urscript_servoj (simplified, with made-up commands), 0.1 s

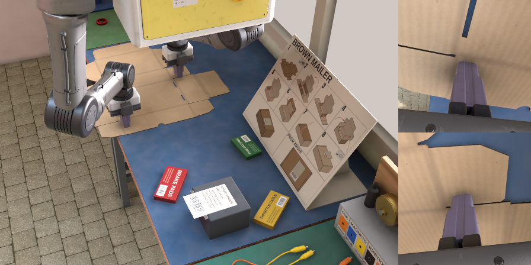R joints 22 -2 -21 50 6 -71 13, 490 -120 882, 0 1 -100, 8 -100 -1, 0. L joints -3 10 -34 85 7 -77 37, 306 116 875, 0 0 -100, 7 -100 0, 0. Torso joints 667. Base. Camera -941 334 1916, 71 -26 -66, -35 -94 0
right: servoj([0.3796, -0.0361, -0.3597, 0.8765, 0.1109, -1.2467, 0.2342])
right: rq_move(255)
left: servoj([-0.0553, 0.1755, -0.5935, 1.4849, 0.1173, -1.3442, 0.6534])
left: rq_move(255)
set_torso([0.667])
set_base([0.000, 0.000, 0.0000])

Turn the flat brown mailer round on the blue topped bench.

right: servoj([0.3919, -0.0407, -0.3579, 0.8287, 0.1103, -1.2120, 0.2327])
right: rq_move(254)
left: servoj([-0.0547, 0.1718, -0.5945, 1.4699, 0.1137, -1.3302, 0.6550])
